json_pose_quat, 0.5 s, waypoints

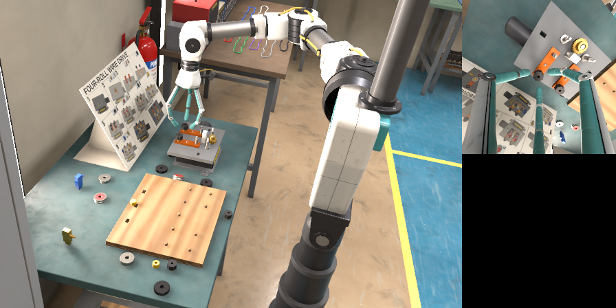R 523 -370 110, 1 2 -100, -20 98 1, 46, tips 0 -29 199, 26 14 200, -25 15 200. Camera 86 879 918, 17 -80 -57, -95 -29 12
{"arm": {"position": [0.523, -0.370, 0.110], "rotation": [0.005, -0.099, 0.995, 0.008], "gripper": 0.046, "thumb": [0.000, -0.029, 0.199], "index": [0.026, 0.014, 0.200], "middle": [-0.025, 0.015, 0.200]}}

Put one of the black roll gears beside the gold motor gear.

{"arm": {"position": [0.533, -0.277, 0.128], "rotation": [0.002, -0.129, 0.992, 0.004], "thumb": [0.000, -0.029, 0.200], "index": [0.025, 0.014, 0.200], "middle": [-0.024, 0.015, 0.200]}}
